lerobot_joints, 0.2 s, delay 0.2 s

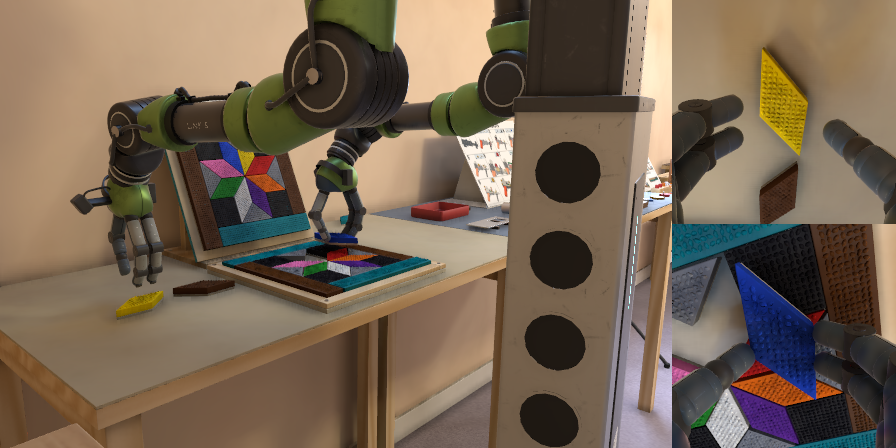R joints 15 -16 102 39 -82 95, 373 -229 55, -1 -1 -100, -41 -91 1, 37, tips 0 -28 145, 12 26 147, -12 26 147. L joints -4 -5 93 9 -49 166, 494 178 58, 0 -1 -100, 97 -25 0, 52, tips 0 34 145, 12 -34 147, -12 -34 147. Torso joints 816. Base. Camera -226 751 303, 51 -84 -20, -85 -52 0
{"right_j1.pos": 14.9, "right_j2.pos": -15.7, "right_j3.pos": 102.2, "right_j4.pos": 39.1, "right_j5.pos": -81.6, "right_j6.pos": 94.9, "right_grip.pos": 29, "right_thumb_x.pos": 0.0, "right_thumb_y.pos": -27.7, "right_thumb_z.pos": 144.9, "right_index_x.pos": 11.5, "right_index_y.pos": 26.4, "right_index_z.pos": 146.6, "right_middle_x.pos": -11.5, "right_middle_y.pos": 26.3, "right_middle_z.pos": 146.6, "left_j1.pos": -3.9, "left_j2.pos": -5.0, "left_j3.pos": 92.7, "left_j4.pos": 9.4, "left_j5.pos": -48.6, "left_j6.pos": 165.9, "left_grip.pos": 41, "left_thumb_x.pos": 0.0, "left_thumb_y.pos": 34.5, "left_thumb_z.pos": 145.5, "left_index_x.pos": 11.5, "left_index_y.pos": -34.2, "left_index_z.pos": 146.8, "left_middle_x.pos": -11.5, "left_middle_y.pos": -34.1, "left_middle_z.pos": 146.8, "t1.pos": 815.8, "forward.pos": 0.0, "left.pos": 0.0, "turn_left.pos": 0.0}

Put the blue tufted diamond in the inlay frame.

{"right_j1.pos": -0.4, "right_j2.pos": -11.0, "right_j3.pos": 96.6, "right_j4.pos": 40.0, "right_j5.pos": -78.6, "right_j6.pos": 96.7, "right_grip.pos": 18, "right_thumb_x.pos": 0.0, "right_thumb_y.pos": -18.8, "right_thumb_z.pos": 142.7, "right_index_x.pos": 11.5, "right_index_y.pos": 19.6, "right_index_z.pos": 144.3, "right_middle_x.pos": -11.5, "right_middle_y.pos": 19.5, "right_middle_z.pos": 144.3, "left_j1.pos": -4.0, "left_j2.pos": -5.1, "left_j3.pos": 92.8, "left_j4.pos": 9.2, "left_j5.pos": -48.5, "left_j6.pos": 166.0, "left_grip.pos": 41, "left_thumb_x.pos": 0.0, "left_thumb_y.pos": 34.9, "left_thumb_z.pos": 145.5, "left_index_x.pos": 11.5, "left_index_y.pos": -34.5, "left_index_z.pos": 147.0, "left_middle_x.pos": -11.5, "left_middle_y.pos": -33.8, "left_middle_z.pos": 146.8, "t1.pos": 815.8, "forward.pos": 0.1, "left.pos": 0.0, "turn_left.pos": 0.0}
